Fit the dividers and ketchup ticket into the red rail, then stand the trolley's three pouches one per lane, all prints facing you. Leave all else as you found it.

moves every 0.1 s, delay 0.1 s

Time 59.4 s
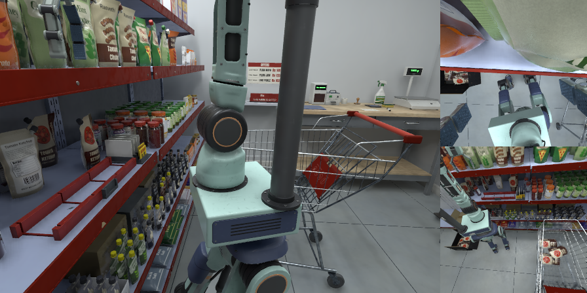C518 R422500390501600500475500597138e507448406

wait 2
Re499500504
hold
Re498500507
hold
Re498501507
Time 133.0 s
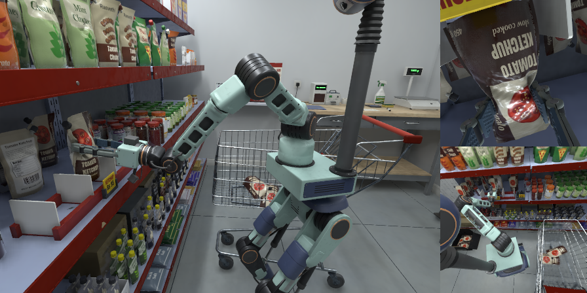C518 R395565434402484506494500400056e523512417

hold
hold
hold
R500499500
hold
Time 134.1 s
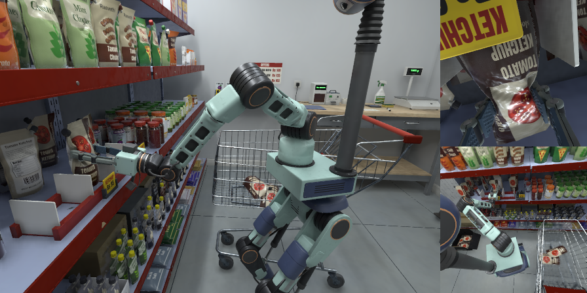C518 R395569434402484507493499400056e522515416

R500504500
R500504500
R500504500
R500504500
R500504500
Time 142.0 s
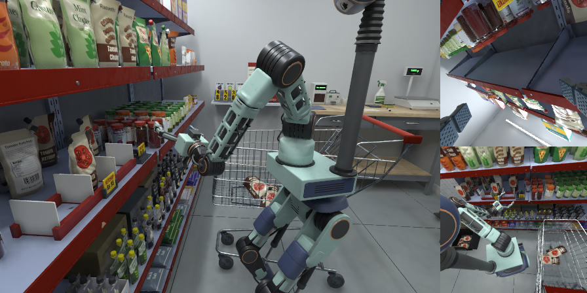C518 R460559490455474585419472448138e534503415

R540501557496533514500
R540503556496533514500
R539505555495532514500
R539506554495532515500
R540507554495532516500
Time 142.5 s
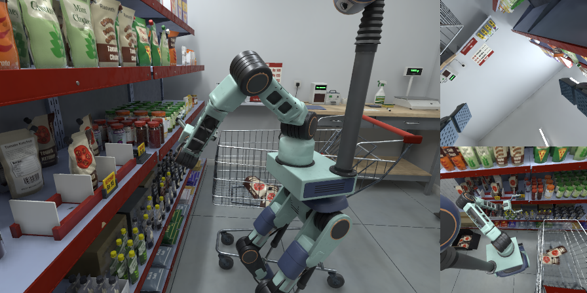C518 R483560520519477596416447504138e515508428

R538509553494531516500
R538510552494530517500
R538512551494530518500
R537513550494529519500
R536515550494528520500
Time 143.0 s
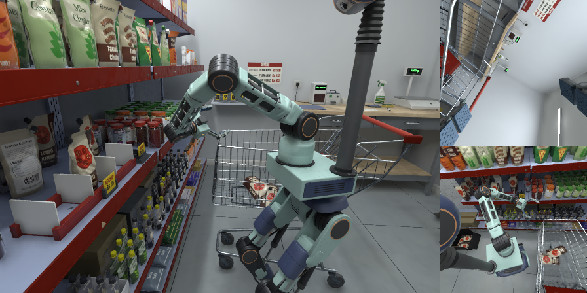C518 R505566549574502568454427551138e500507458

R535516549494527522500
R535517549494526523500
R535518550494525525500
R535520549495524526500
R534521549496522527500
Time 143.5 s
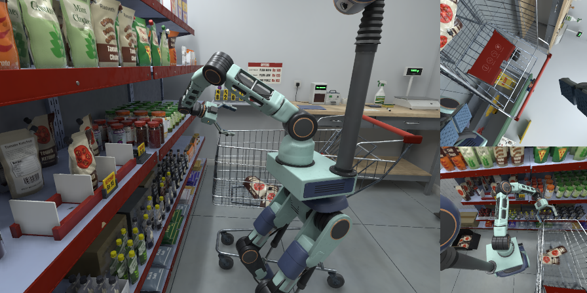C518 R524576576587544522519428567138e502504496

R533522548497520528500
R533523549499519530500
R532524548501518531500
R532526549502516532500
R530529547504514531500
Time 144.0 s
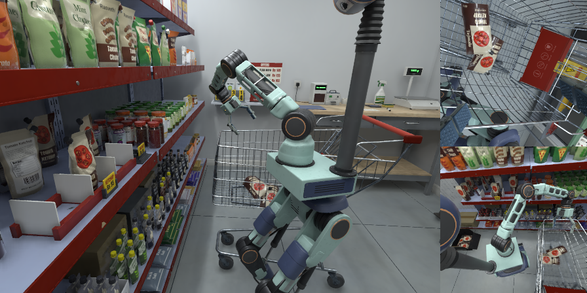C518 R543589603553584491576457550138e524500529

R527539540504512527500
R522550530504510522500
R515560517503506514500
R509565504502502506500
R505568497
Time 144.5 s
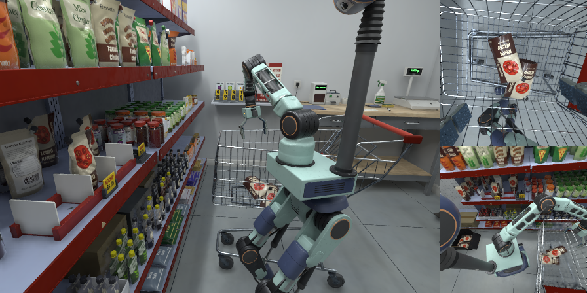C518 R556614619515598490594489531138e540508548

R504569495
R505567495
R504564496e497537515
R504555497e498534512
R504546497e500529510
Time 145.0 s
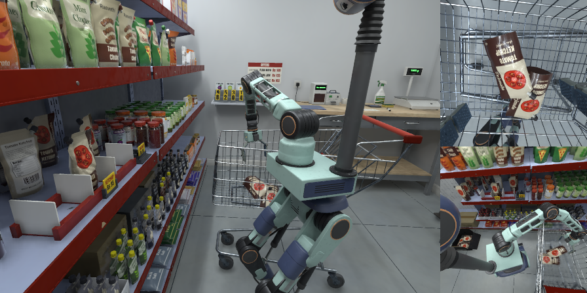C518 R558650617515598490594489532138e539527556

R503534498e502522508
R501524499e501516505
R500512499
hold
hold
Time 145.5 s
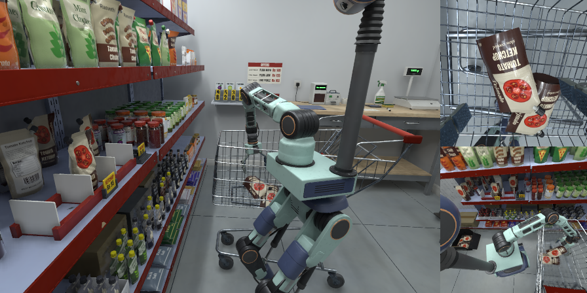C518 R559664616514599491594489532138e540535559

hold
hold
R499511495504499496500
R497523490508498492500
R495533486511498490500
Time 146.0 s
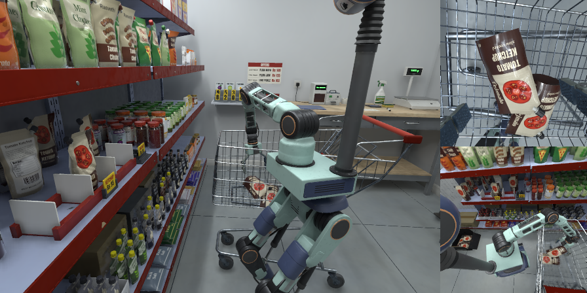C518 R559669614520598497593482532138e534536556

R497538487512498489500
R502540492510498492500
R506539498506499495500
R509532501
R507524502
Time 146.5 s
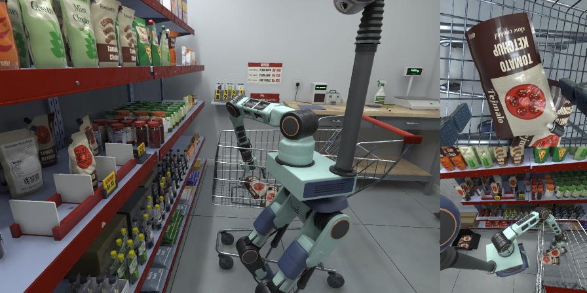C518 R560688610533594510589466531138e523553551

R504512502
hold
hold
hold
R500500500500500500460
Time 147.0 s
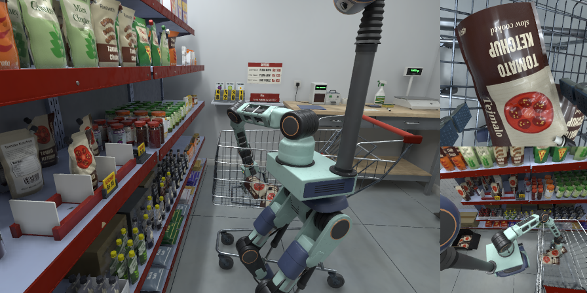C518 R561692611533594511589466531138e524556552

R499499500500500500460
R499498500500500500460
R499498499500500500460
R499499499500500501460
R499500499500500501490
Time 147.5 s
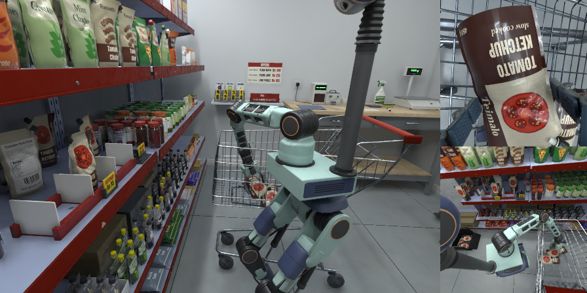C518 R561691611533594511589465531100e524555552

R500501499500500500490
R500502498500500500490
R500501499499500500490
R500501499499501500490
R501503499500501500490
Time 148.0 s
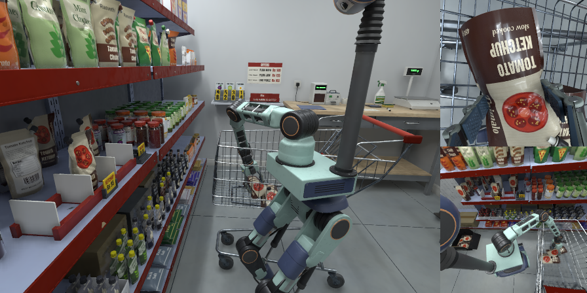C518 R561690611533594511588465531089e523554552

R500503499500500501490
R500503498499500501490
R501503498499501500490
R500504498500501500490
R500505498500501500490
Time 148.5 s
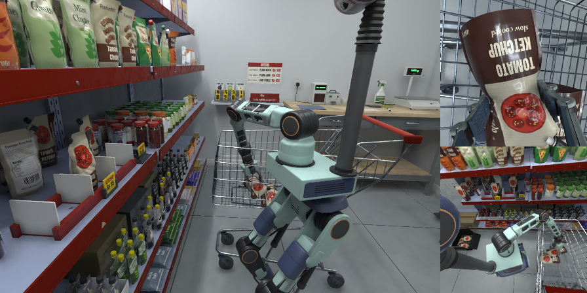C518 R561690611532594512589466531072e524554552

R501505498499500500490
R501505498499500500490
R500505498499501500490
R500505497500501500490
hold
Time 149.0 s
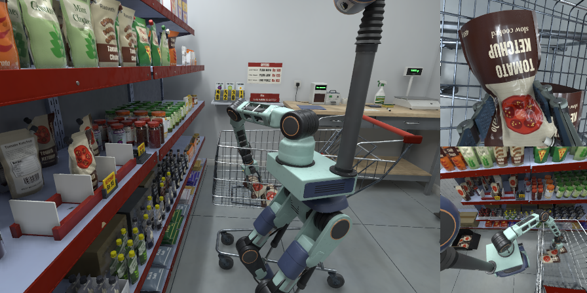C518 R561690611533594512589465531060e524554552

hold
R500505498
R500505498499501500493
R500503497499501500504
R499492497
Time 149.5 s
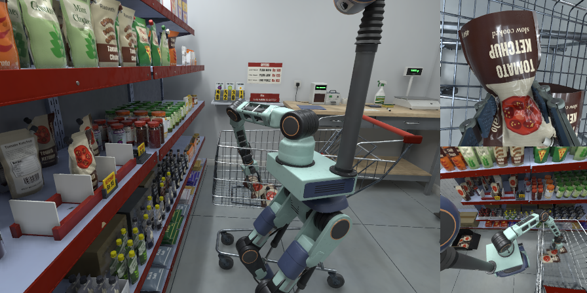C518 R561690611533594512589465531057e523554552

R498479496499500501505
R497466496
R496457498500501500500
R495453500
R495455499
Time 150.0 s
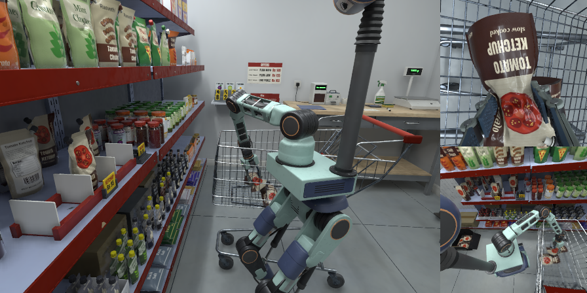C518 R559674610532594511589466531056e522537549

R496463498e494474488
R498474499
R499486499
hold
hold
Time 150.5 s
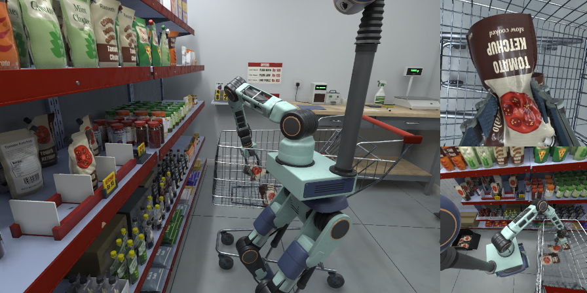C518 R558660610532594511589466531056e520528545

hold
hold
R498489500
R496478499
R495468498
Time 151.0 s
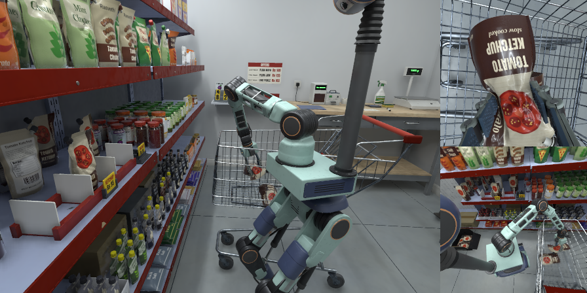C518 R557656610532594511589466531056e520525543

R495463497
R494455498
R492448497
R492441497
R492438496
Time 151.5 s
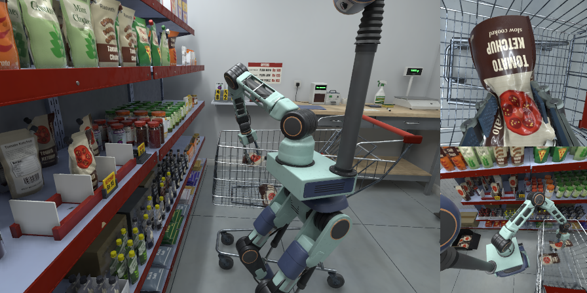C518 R554633608532594511589466531056e520508533

R491435496
R490435495e505471473
R489436494500499499500e505474473
R487438490499496498500e506475471
R481446478498490494500
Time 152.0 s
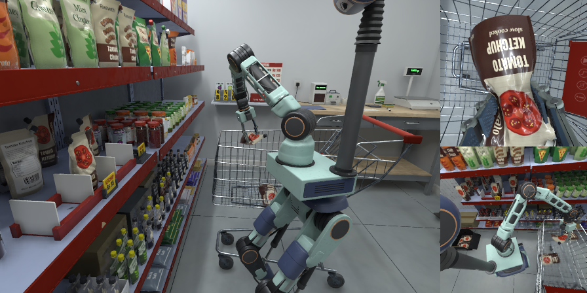C518 R548598606533594512588465532056e523491517

R474458465497483491500
R468470454497477488500
R466477450496473486500
R465481448496472485500
R465483448497472485500
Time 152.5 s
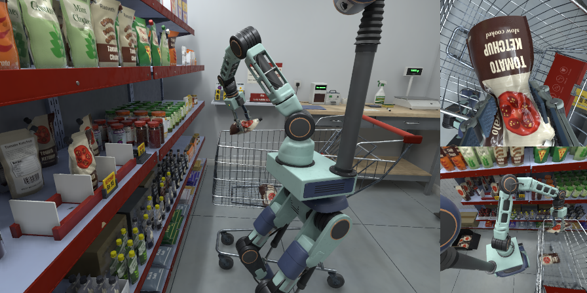C518 R530578581545586524556452568056e525479490

R465484448498472486500
R465484448499472486500
R464484448500472486500e515493461
R464485448500472486500
R463486448501471487500
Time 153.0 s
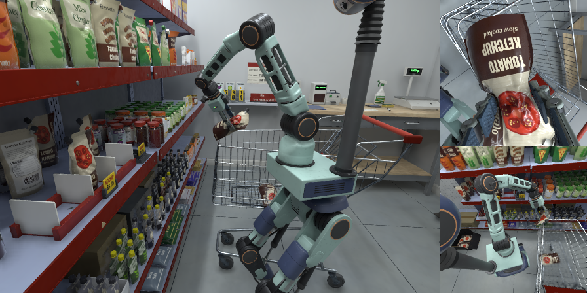C518 R512570556548575546505445584056e533474467

R463486449502471487500
R463487448503472488500
R462489448504472488500
R463489448504471489500
R463490448504472489500
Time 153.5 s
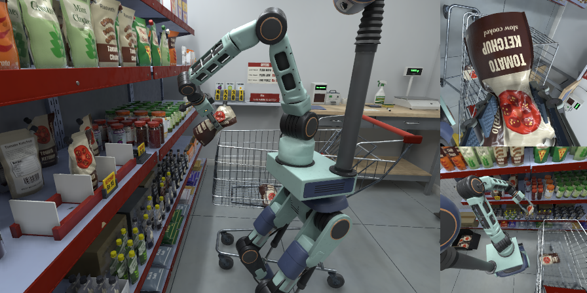C518 R488563525529561574443448564056e541473454

R463490447505472490500
R463491446506471491500e509504478
R464492446507472492500
R464493446507472492500
R464494446507472493500
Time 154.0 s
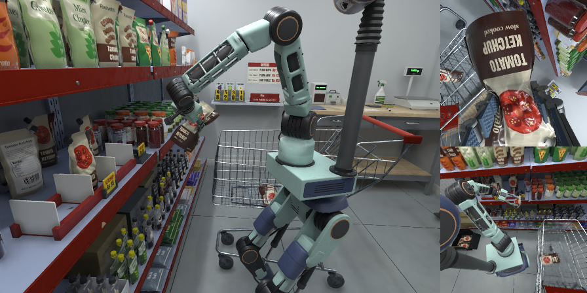C518 R470559498498550587413456523056e545475443

R466494445508472494500
R466495444508472495500
R466496443508472495500
R467496442509471495500
R468497441509471496500
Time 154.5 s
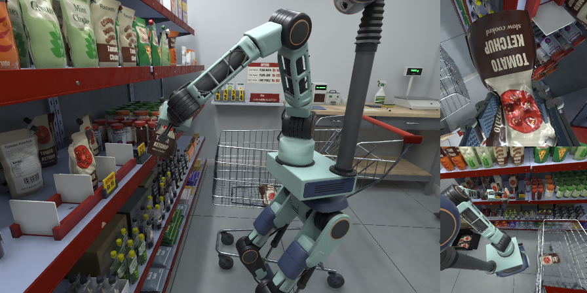C518 R448556464454539580412470464056e548478434

R469498441509471498500
R469498442509472499500
R471499441509472499500e506508487
R472500440510472500500
R474500441509472501500
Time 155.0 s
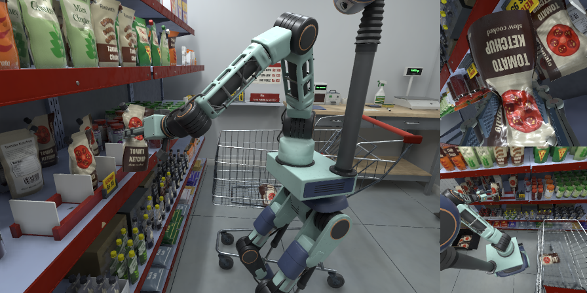C518 R431556431420529552442484420056e550483427

R475500444508473501500
R479500450507476501500
R483500456507479502500
R485500463506482502500
R488500471504485502500
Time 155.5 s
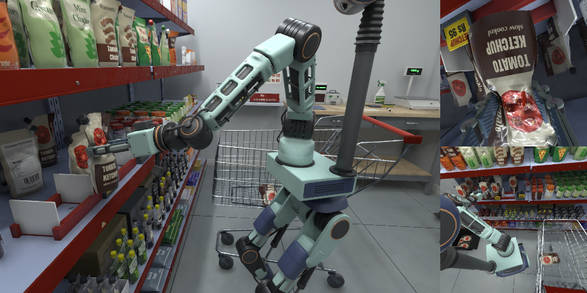C518 R420558404404523517482497402056e550487422

R491499480503489501500
R493499486502493501500
R496498493501496501500
hold
hold
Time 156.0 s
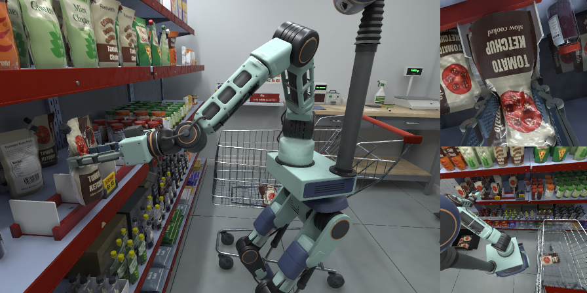C518 R417558396402521506494501400056e548488421

hold
hold
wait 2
R501498501
hold
hold
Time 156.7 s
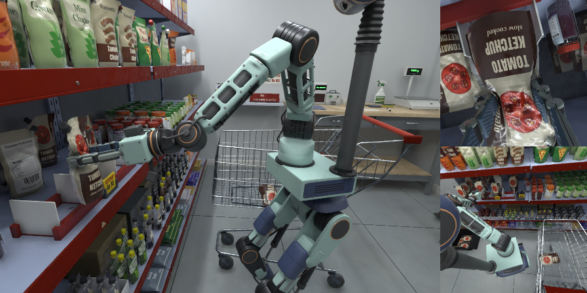C518 R417558397402521506494500400056e548488422

hold
hold
hold
hold
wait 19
R490500500500504502500
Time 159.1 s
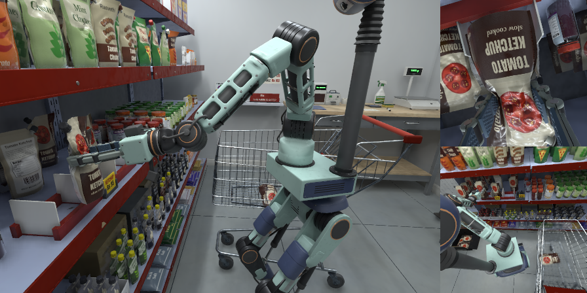C518 R416558397402521507493500400056e548488422

R478502500500508503500
R469505500500511505500
R466506501500513506500
R466508500501512505500
R467509500501510504500
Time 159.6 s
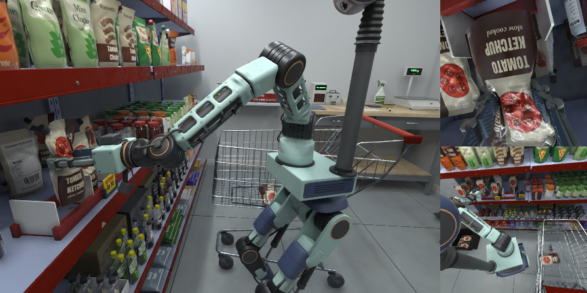C518 R399562397405514529471500404056e535505412

R475510501500506503500
R485509500500502502500
R495504499
R499500499
hold
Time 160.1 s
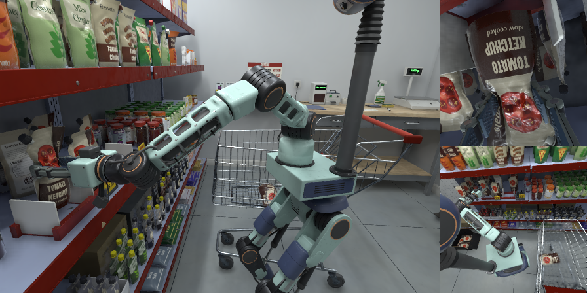C518 R393566398406512532468499405056e528515411

hold
R501499500
R501501500
R500503500
R500505500
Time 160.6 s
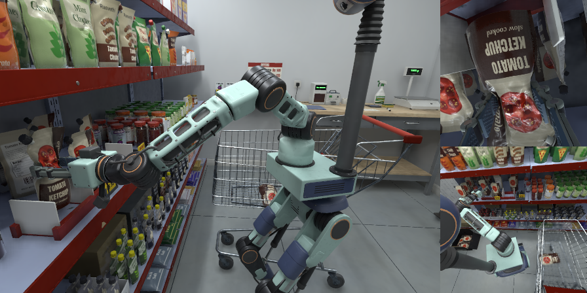C518 R393567398406512532468499405056e528516411

R500504500
R501504500
R501504500
R501504500
R500504500
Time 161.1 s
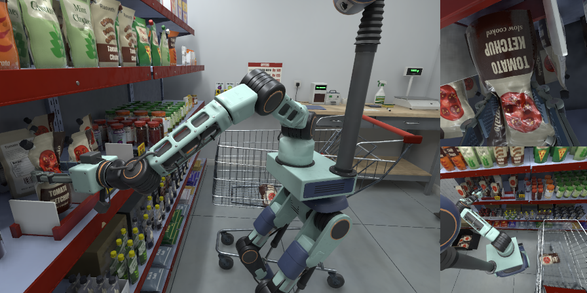C518 R393570398406512532468499405056e527518410

R500504500
R500504500
R501504500
R501504500
R500504500
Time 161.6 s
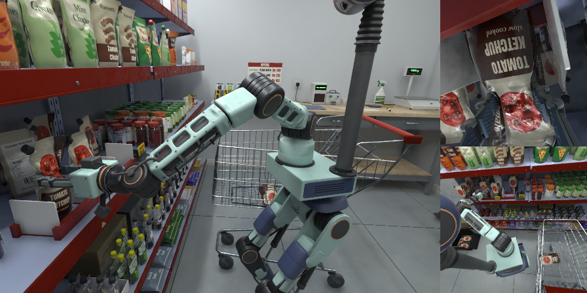C518 R393573398406512532468499405056e527520409

R500504500
R500504500
R501504500
R501504500
R500504500
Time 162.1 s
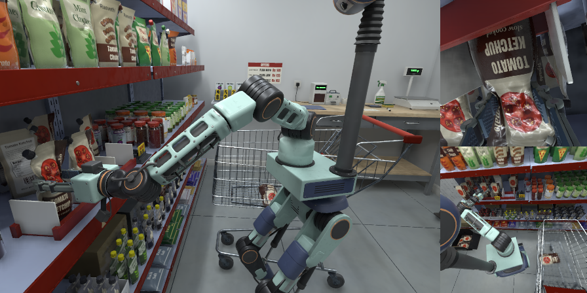C518 R393576398406512532468499405056e527522409

R500503500
R500504501
R501505500
R500499500
hold
